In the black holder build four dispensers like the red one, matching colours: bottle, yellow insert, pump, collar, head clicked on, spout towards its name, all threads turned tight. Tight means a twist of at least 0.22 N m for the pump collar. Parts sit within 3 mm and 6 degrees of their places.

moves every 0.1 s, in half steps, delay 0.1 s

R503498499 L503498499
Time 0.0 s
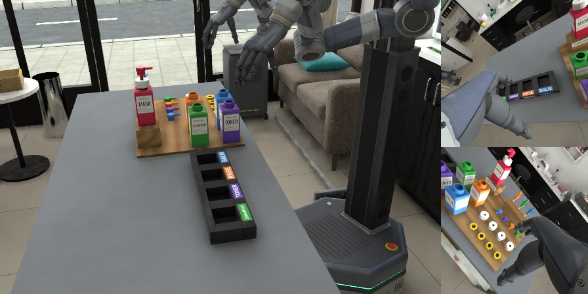C528 R496595642500600500414500449096t515488623i521606624m504606625r487607622l472604602e546592710 L520587516500600500586500551096t515512623i521394624m504394625r487393622l472396602e565583582

R503494499 L503494499
R504480499e500482500 L504480499e500482500
R504462499e500464500 L504464499e500464500
R504450501e498454499 L504452499e500454500
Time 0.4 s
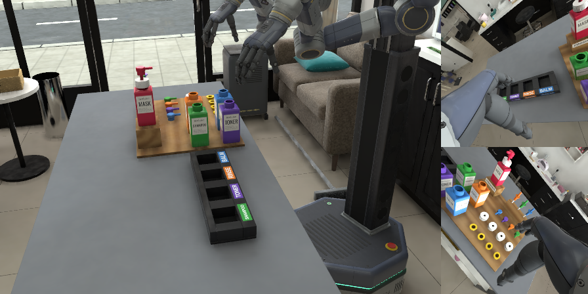C528 R496592642500600500414500449096t515488623i521606624m504606625r487607622l472604602e545591710 L520583516501600500586499551096t515512623i521394624m504394625r487393622l472396602e565581581

R503446499e494452500 L504448499e499452497
R503448499e494452500 L502448501e499452497
R503456499e498458499 L502456501e499458497
R503466499e504466499 L503468499e502464501
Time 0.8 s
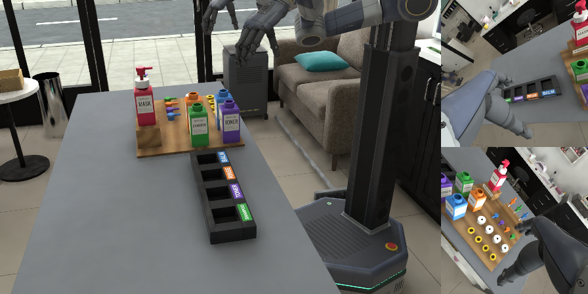C528 R496581642500600500414500449096t515488623i521606624m504606625r487607622l472604602e545580710 L520572516500600500586500551096t515512623i521394624m504394625r487393622l472396602e565571581

R503482499e509480499 L503482499e503476503
hold
hold
hold
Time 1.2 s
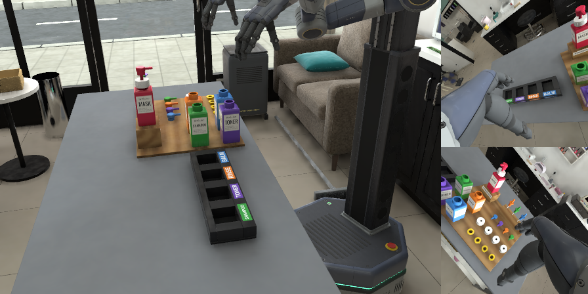C528 R496578642500600500414500449096t515488623i521606624m504606625r487607622l472604602e546575710 L520570516501600500586499551096t515512623i521394624m504394625r487393622l472396602e565566582

hold
hold
L505496497
L502492494499500504500
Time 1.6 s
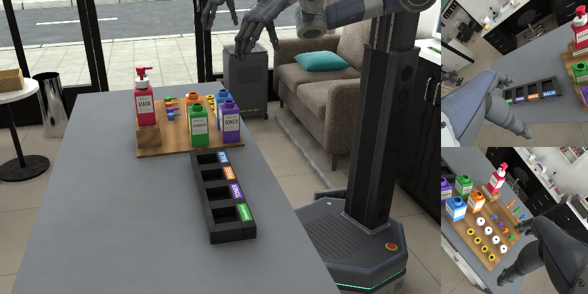C528 R496578642500600500414500449096t515488623i521606624m504606625r487607622l472604602e546575710 L519569516501600500586499551096t515512623i521394624m504394625r487393622l472396602e565566582

L497484489496502505500e496502486
L494474481495502509500e493502475
L489464475492504510500e492502466
L488456471489506513500e491500461
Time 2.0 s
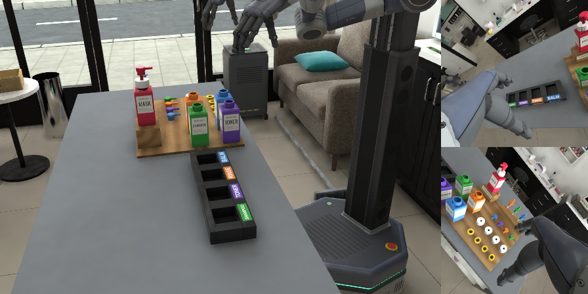C528 R496578642500600500414500449096t515488623i521606624m504606625r487607622l472604602e546575710 L518565513496600497586505550096t515512623i521394624m504394625r487393622l472396602e564566579

L488448467487506515500e492500453
L487440462484506516500e493500445
L488436460482510517500e495504437
L488434458480512517500e498504430
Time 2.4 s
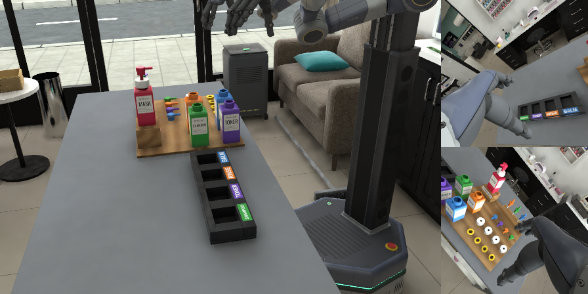C528 R496578642500600500414500449096t515488623i521606624m504606625r487607622l472604602e546575710 L514553505485598487587520544096t515512623i521394624m504394625r487393622l472396602e563566569

L490432459479512514500e501500420
L494432460477514512500e507500414
L496438461476516509500e513500409
L498446461475516507500e522504406
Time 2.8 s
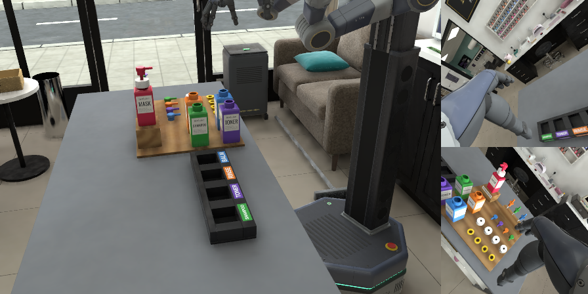C528 R496578642500600500414500449096t515488623i521606624m504606625r487607622l472604602e546575710 L511538496474592473589534530096t515512623i521394624m504394625r487393622l472396602e563566552

L501458465474516502500e530502402
L505472466476518496500e538500403
L508488463478520491500e547498402
L513504460481520488500e559500401
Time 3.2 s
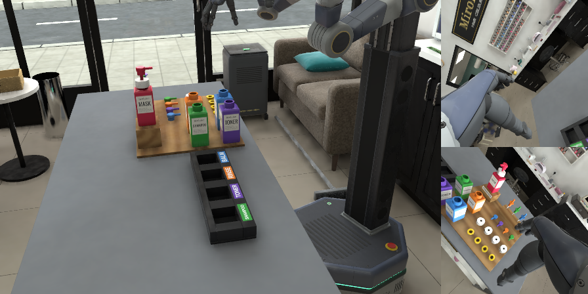C528 R496578642500600500414500449096t515488623i521606624m504606625r487607622l472604602e546575710 L510530488471586459592537512096t515512623i521394624m504394625r487393622l472396602e569566531

L524518457487518483500e569498405
L545524453490520480500e575494411
L564526451492522480500e582492417
L576528455496522480500e590492424
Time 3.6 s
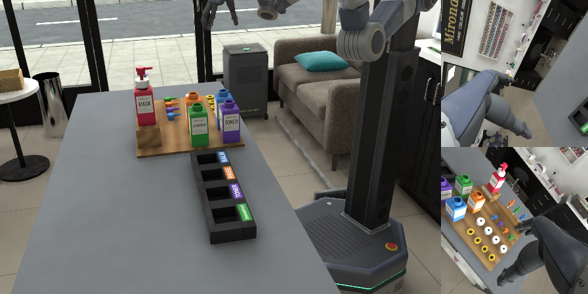C528 R496578642500600500414500449096t515488623i521606624m504606625r487607622l472604602e546575710 L517535478476585453597524494096t515512623i521394624m504394625r487393622l472396602e583564510

L583534459499520479500e596490432
L588540463501520477500e601490442
L593542467504520476500e601490453
L597544473507520477500e603488462
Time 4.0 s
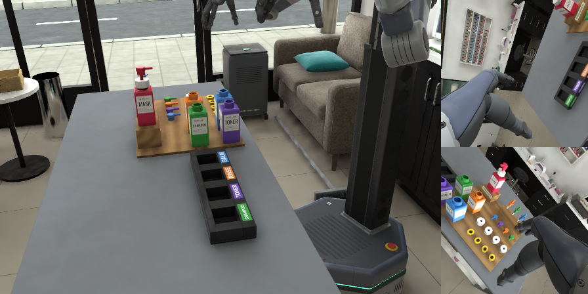C528 R496578642500600500414500449096t515488623i521606624m504606625r487607622l472604602e546575710 L535543469484588455597507479096t515512623i521394624m504394625r487393622l472396602e604563495

L599546480511518478500e604488471
L602546485515516480500e601488480
L600544490516516482500e600488488
L598540496519514485500e596486495
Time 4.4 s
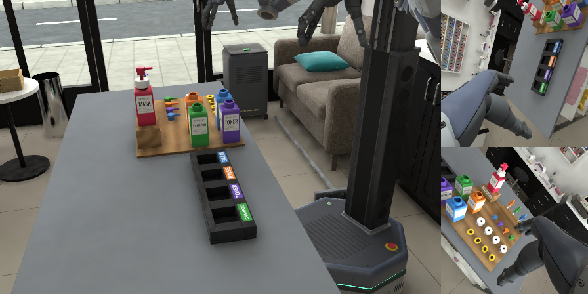C528 R496578642500600500414500449096t515488623i521606624m504606625r487607622l472604602e546575710 L557553465493593464594494466096t515512623i521394624m504394625r487393622l472396602e627561488

L596536502521512488500e587490503
L592530507520510490500e579492509
L585528511520510492500e576488512
L577522515521508494500e571486515
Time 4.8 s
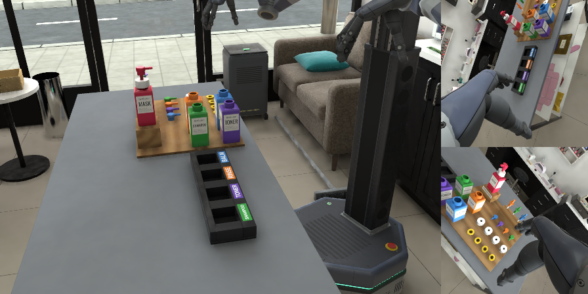C528 R496578642500600500414500449096t515488623i521606624m504606625r487607622l472604602e546575710 L577561466499598478590491457096t515512623i521394624m504394625r487393622l472396602e647559489

L571518515520506496500e562494518
R501498503 L563514514518506497500e549492516
L552512515515504499500e545492517
L544508514513502500500e539496517
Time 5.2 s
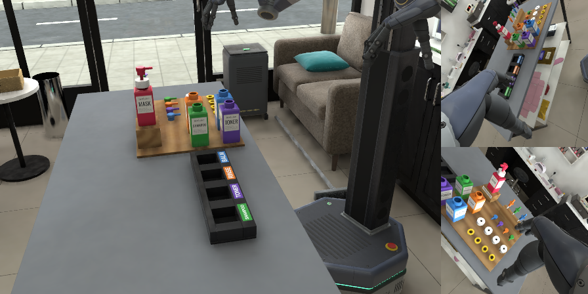C528 R496578642500600500414500449096t515488623i521606624m504606625r487607622l472604602e546575710 L592566469501600492587495451096t515512623i521394624m504394625r487393622l472396602e662557493

L536506512510502501500e529498514
L527504509508502501500e518496508
L517502506e513496506
L509500505502500501500
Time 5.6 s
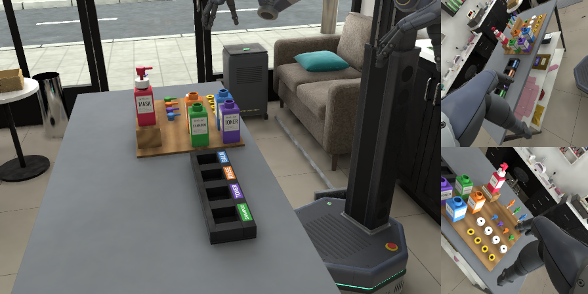C528 R496578642500600500414500449096t515488623i521606624m504606625r487607622l472604602e546575710 L599567471500600499586499450096t515512623i521394624m504394625r487393622l472396602e668556496

L503498503502500501500
hold
hold
hold
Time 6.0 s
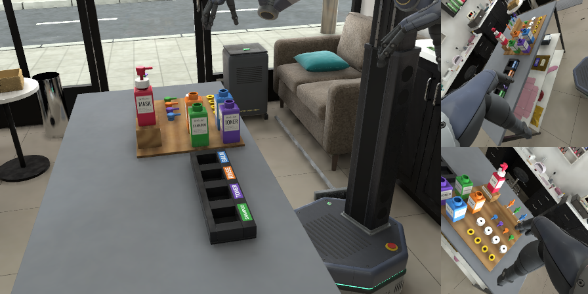C528 R496578642500600500414500449096t515488623i521606624m504606625r487607622l472604602e546575710 L599567472500600500586500450096t515512623i521394624m504394625r487393622l472396602e669556496

hold
hold
L503498503
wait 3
B502502499
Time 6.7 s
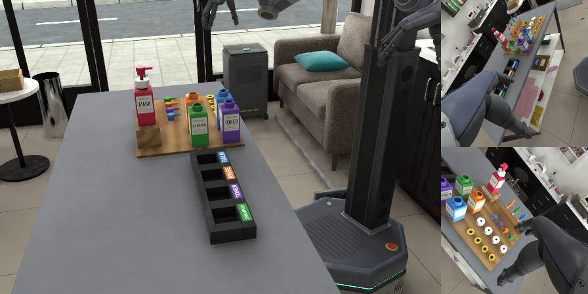C528 R496578642500600500414500449096t515488623i521606624m504606625r487607622l472604602e546575710 L599567472500600500586500450096t515512623i521394624m504394625r487393622l472396602e669556496

B507507495
B515514490
B524522484
B532529479
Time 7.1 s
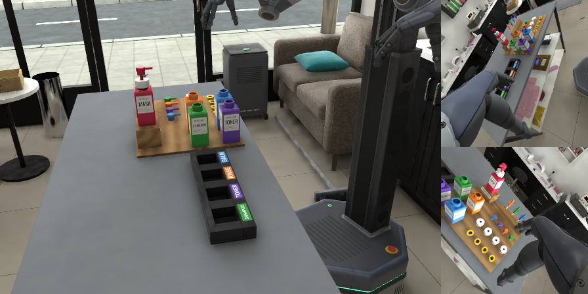C528 R495578640500600499413500451096t515488623i521606624m504606625r487607622l472604602e546575707 L595566468500600500585500448096t515512623i521394624m504394625r487393622l472396602e666556491

B538535474
B543540471
B546543469
B548543468
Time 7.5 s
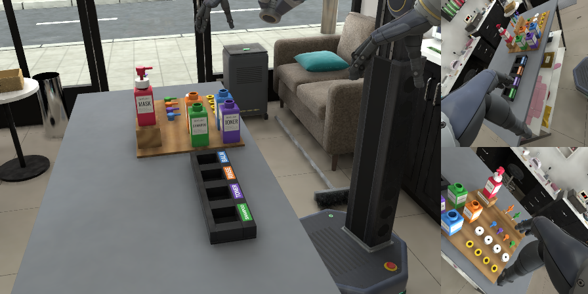C528 R490578627500600500409500458096t515488623i521606624m504606625r487607622l472604602e547575692 L576567447500600500581500441096t515512623i521394624m504394625r487393622l472396602e650556468

B548543468
L501498504 B546542469
B543540471
B538535474
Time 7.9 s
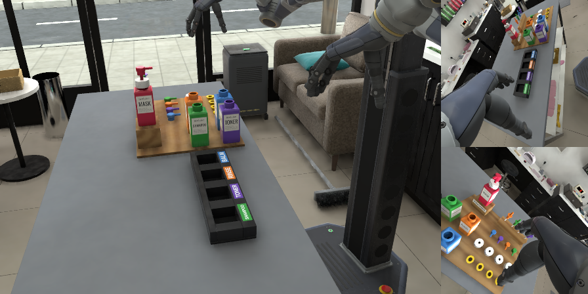C528 R483578612500600500406500467096t515488623i521606624m504606625r487607622l472604602e546575672 L551567425500600500575500434096t515512623i521394624m504394625r487393622l472396602e627556439

B532530478
B525523483
B517516488
B509508494
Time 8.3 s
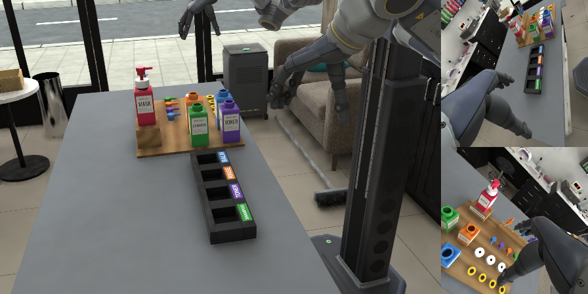C528 R478578604500600500404500473096t515488623i521606624m504606625r487607622l472604602e544575659 L534567413500600501571500429096t515512623i521394624m504394625r487393622l472396602e609556421

hold
hold
hold
hold
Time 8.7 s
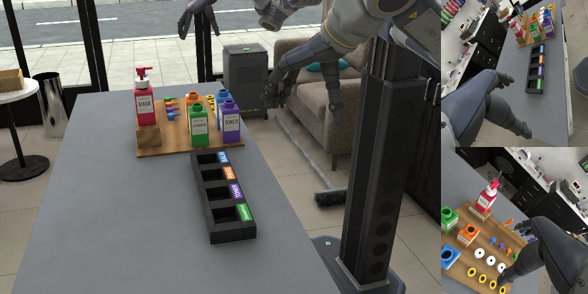C528 R478578604500600500404500473096t515488623i521606624m504606625r487607622l472604602e544575657 L533567413500600500570500429096t515512623i521394624m504394625r487393622l472396602e607556418

hold
hold
Rr500498500
Ri501500500m501500500r500475500l501490505
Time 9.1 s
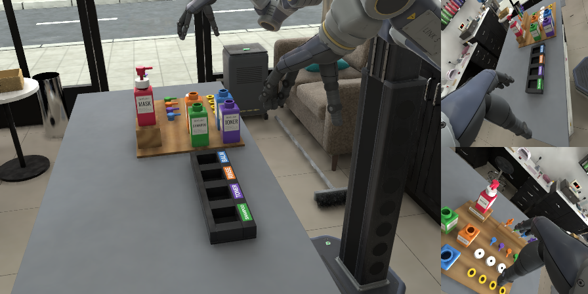C528 R477578604500600500404500473096t515488623i521606624m504606625r487607622l472604602e543575657 L532567412500600500570500429096t515512623i521394624m504394625r487393622l472396602e606556418

Ri502500500m502500500r501445484l504460505
Ri502500500r502442458l507438483 L504498502
Rr502464448l506450456
Rr501489467l503478457
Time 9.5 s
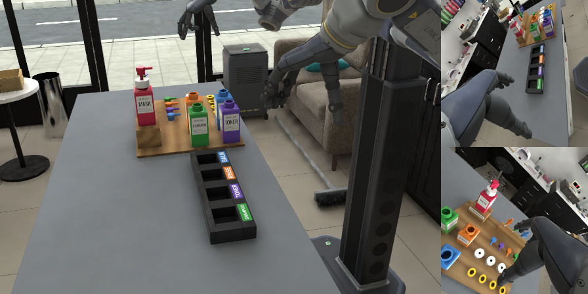C528 R478578604500600500404500473096t515488623i523605624m506606625r489544591l478548597e543575657 L533567413500600500570500429096t515512623i521394624m504394625r487393622l472396602e606556418

Rr501499489l500499478
Rr501500498l500501494
Rr500500498l501500498
Rr500500496l500500496 Lr500502501
Rl500501497 Li501500500m501500500r500525500l501510505
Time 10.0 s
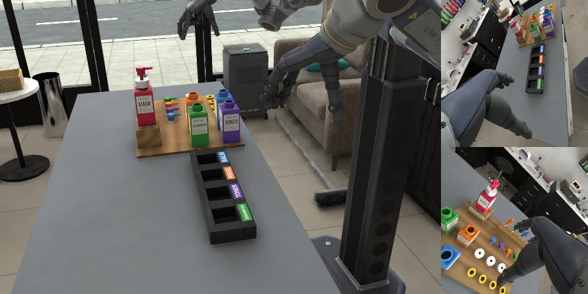C528 R477578604500600500404500473096t515488623i523606624m506606625r490540569l479539563e543575657 L533567413500600500570500429096t515512623i521394624m504394625r487393622l472396602e606556418

Rl500500499 Li502500500m502500500r501555484l504540505
Li502500500r502558458l507562483
Lr502536447l506550456
Rl500500499 Lr501511464l503522457
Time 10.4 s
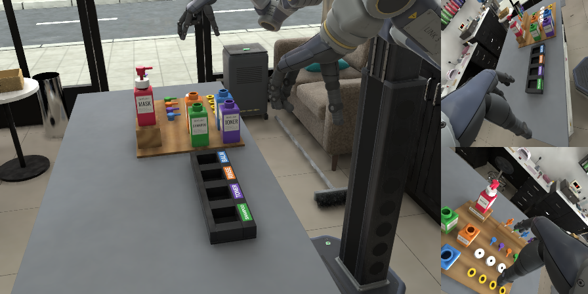C528 R477578604500600500404500473096t515488623i523606624m506606625r490540566l479539560e543575657 L532567413500600500570500429096t515512623i523395624m506394625r488449603l476440605e606556418

Lr501501486l500501478
Lr500499497l500499494
R502500498t500505501i500492501m500495500 Lr500500498l501500498
R503502488500498500500t500512501m500488500 Ll501500498
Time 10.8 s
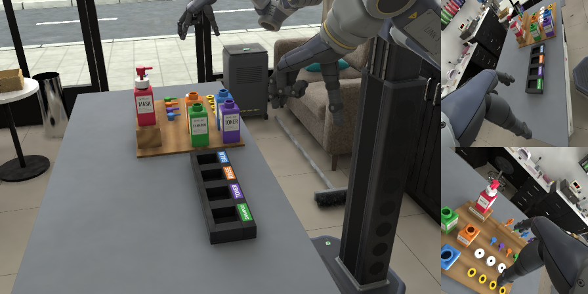C528 R477578604500600500404500473096t515488623i523606624m506606625r490540566l479539559e543575657 L533567413500600500570500429096t515512623i523394624m506394625r490460567l478461563e606556418

R501508476500494500500t500508501i501493500m500488500
R500518462500488500500t500506500i501495500m500495500 Ll500500498
R500526454500480500500t500505501m500498500
R500528452500470500500t500516501i499493501m500494500r500501498l500501498
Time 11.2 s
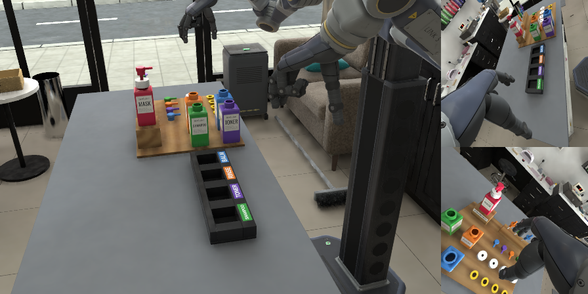C528 R477580599500600500405500469082t515498624i524595625m506594625r490540566l479539559e541576655 L533567413500600500570500429096t515512623i523394624m506394625r490460566l479461561e606556418

R500528456500466502500t500505500i499497500m500497500r500501500l501500500
R500526460500464502500t500496499i500501500m501501500l500500501
R502524464498464500500r500500501e492510490
R502522466498464500500m500502500
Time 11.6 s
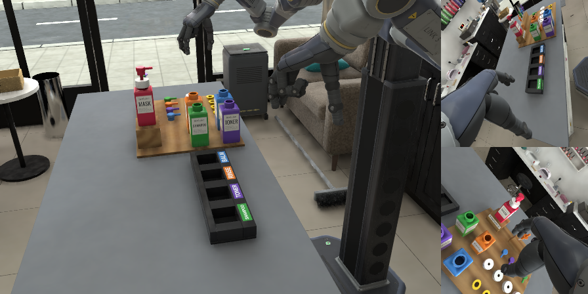C528 R477586588500600501415500447071t515505625i523591626m506592625r490541566l479539559e538580652 L532567413500600500570500429096t515512623i523394624m506394625r490460566l479461560e606556418

R500522468500464500500
R499520470500464500500
R501520470500462500500
R501520470498464500500
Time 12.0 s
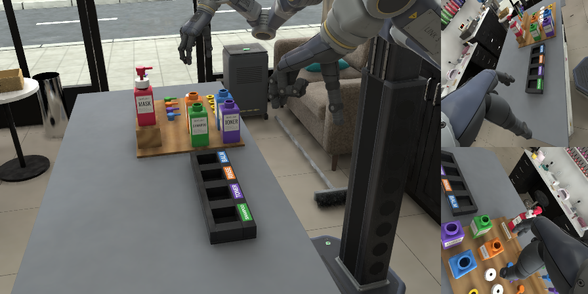C528 R476591581500600500433501426078t515500624i524593626m506593625r490540566l478539560e535582650 L533567413500600500570500429096t515512623i523394624m506394625r490460566l479461560e606556418

R499518472498464500500
R499518472500464500500
R501520470500464502500e474496489
R501520470500464502500
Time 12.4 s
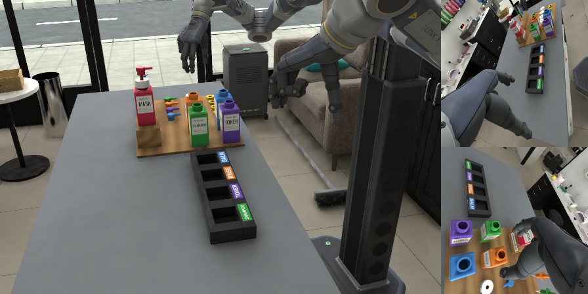C528 R476596574500600500456500410078t515500624i524593626m506593625r490540566l478539560e531583647 L533567413500600500570500429096t515512623i523394624m506394625r490460566l479461560e606556418

R501520470500464500500
R501522468500464500500
R500522466500464500500
R500524462498464500500
